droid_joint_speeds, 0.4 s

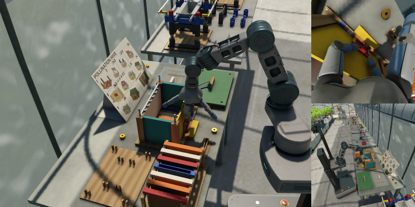R joints 81 -78 20 107 1 49 -78, 477 -193 93, 7 -1 -100, 28 96 1, 42, tips 0 -31 157, 123 0 139, 0 31 157, -123 0 139. Torso joints 586. Base. Camera 485 931 1061, 10 -77 -62, -99 -7 -7

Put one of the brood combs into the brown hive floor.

[-0.15, 0.05, -0.37, -0.16, 0.01, 0.57, 0.35, 0.74, 0.000, 0.000, 0.000, 0.000, 0.000, 0.000, 0.000, 0.000, 0.000, 0.000, 0.000, 0.000, 0.000, 0.000, 0.000, 0.000]
